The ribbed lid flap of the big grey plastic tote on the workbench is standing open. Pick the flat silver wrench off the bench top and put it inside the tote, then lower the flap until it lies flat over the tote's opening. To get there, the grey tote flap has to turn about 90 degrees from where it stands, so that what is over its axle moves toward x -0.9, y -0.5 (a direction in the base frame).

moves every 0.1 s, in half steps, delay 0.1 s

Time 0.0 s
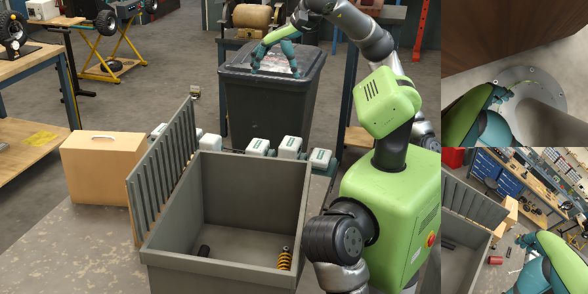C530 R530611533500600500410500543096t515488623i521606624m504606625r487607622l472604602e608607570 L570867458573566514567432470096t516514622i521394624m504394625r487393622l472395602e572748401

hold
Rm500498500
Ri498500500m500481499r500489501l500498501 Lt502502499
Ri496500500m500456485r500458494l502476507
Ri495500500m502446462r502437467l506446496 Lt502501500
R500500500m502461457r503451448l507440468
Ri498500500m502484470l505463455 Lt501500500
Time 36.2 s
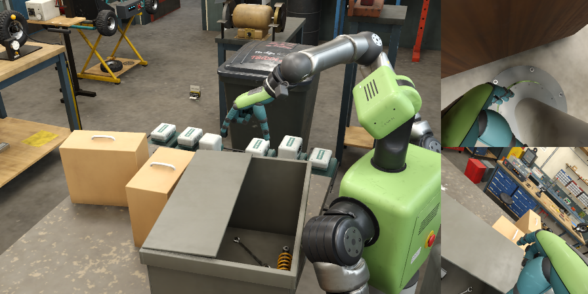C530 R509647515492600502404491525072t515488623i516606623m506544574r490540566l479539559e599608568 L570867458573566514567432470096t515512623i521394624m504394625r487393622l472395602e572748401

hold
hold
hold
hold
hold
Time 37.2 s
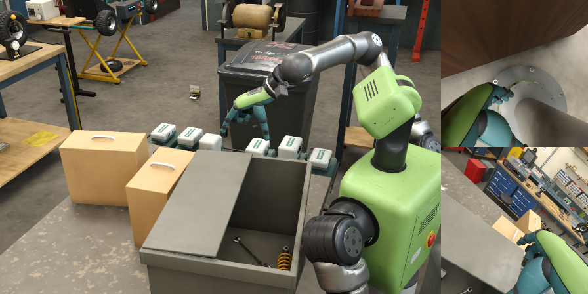C530 R509647515492600502404491525072t515488623i516606623m506544574r490540566l479539559e599608568 L570867458573566514567432470096t515512623i521394624m504394625r487393622l472395602e572748401

hold
hold
hold
hold
hold
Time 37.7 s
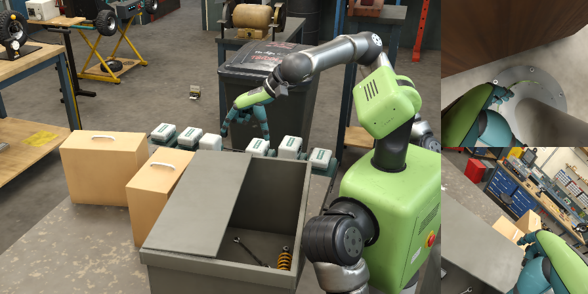C530 R509647515492600502404491525072t515488623i516606623m506544574r490540566l479539559e599608568 L570867458573566514567432470096t515512623i521394624m504394625r487393622l472395602e572748401

done
